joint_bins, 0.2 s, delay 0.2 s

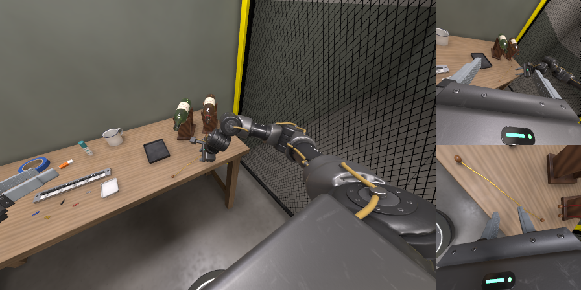R joints 60 41 -61 106 -73 -40 -113, 604 -235 88, 55 16 -82, 79 -41 45, 39. L joints 32 43 5 134 -66 -7 -72, 513 213 347, 62 -77 -15, -70 -63 33, 110. Torso joints 776. Camera 121 -43 628, 63 -38 -68, -51 -86 0

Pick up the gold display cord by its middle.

143 116 108 96 130 150 102 70 128 128 128 129 128 128 129 255 128
